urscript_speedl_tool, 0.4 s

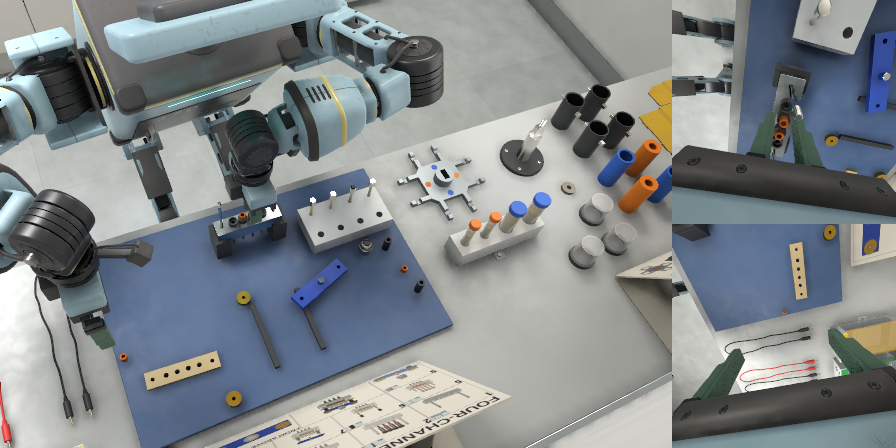R -252 823 351, 1 100 0, 41 0 -91, 110. L -50 954 609, 0 100 0, 42 0 -91, 24. Base. Camera 1066, 10 85 52, 99 -11 0

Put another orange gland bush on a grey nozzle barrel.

speedl(in_tool([0.000, 0.000, 0.000, 0.00, 0.00, 0.00]), a=5) # right
rq_move(0) # right
speedl(in_tool([0.014, 0.021, -0.025, 0.00, 0.00, 0.00]), a=5) # left
rq_move(197) # left
set_base([0.000, 0.000, 0.000])
